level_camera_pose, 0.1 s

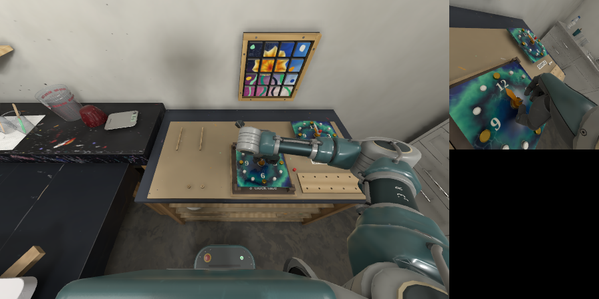R 164 553 343, -1 100 0, 93 1 37, 12, tips 17 28 107, 17 66 108, 6 44 74, -10 40 66, -21 39 59. Base. Head 0 54. Camera 1441, 0 81 59, 100 0 0
R541638336499600500593501537012t500500500i500500500m500500500r500500500l500500500 B500500500 E500500

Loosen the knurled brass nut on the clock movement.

R541639336499600500595501531017t500495500i500505500l501500499
